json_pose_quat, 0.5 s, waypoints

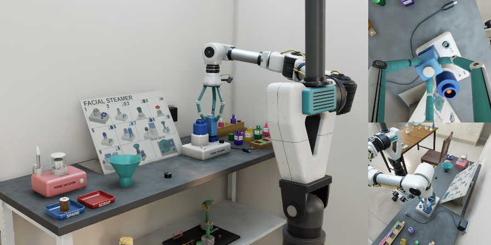R 680 -302 149, 0 1 -100, -56 83 1, 40, tips 0 -25 199, 22 13 199, -25 15 199. Camera -630 1039 533, 73 -65 -21, -67 -74 0
{"arm": {"position": [0.680, -0.302, 0.149], "rotation": [0.003, -0.292, 0.957, 0.005], "gripper": 0.040, "thumb": [0.000, -0.025, 0.199], "index": [0.022, 0.013, 0.199], "middle": [-0.025, 0.015, 0.199]}}

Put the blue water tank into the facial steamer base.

{"arm": {"position": [0.680, -0.302, 0.137], "rotation": [0.003, -0.292, 0.956, 0.007], "gripper": 0.025, "thumb": [-0.001, -0.005, 0.193], "index": [0.000, -0.001, 0.190], "middle": [0.001, -0.005, 0.188]}}
